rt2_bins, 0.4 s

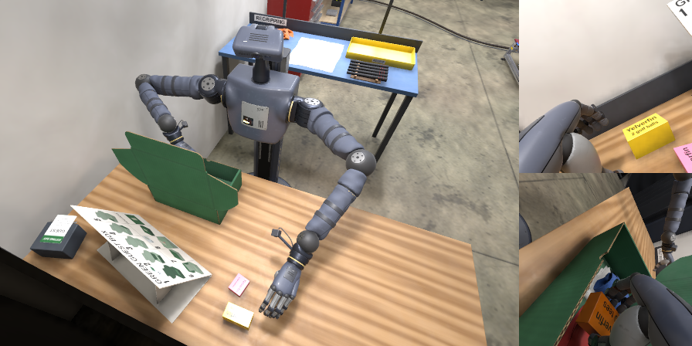R 375 -207 89, 37 -2 -93, 0 100 -2, 45, tips 16 17 124, 21 77 125, 4 78 125, -13 77 122, -28 74 110. L 750 294 87, 51 -27 -82, -85 0 -53, 68, tips 15 -6 124, 21 -89 126, 4 -89 125, -12 -89 121, -28 -91 109. Base. Camera 970 329 962, -61 -21 -76, -35 93 2

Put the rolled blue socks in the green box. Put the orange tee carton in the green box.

0 128 128 110 128 128 128 175 127 129 127 128 128 128 128 128 128 128 128 128 128 128 128 144 113 124 148 154 142 76 128 128 128 128 128 128 128 128 128 128 128 128 128 128 128 128 128 128
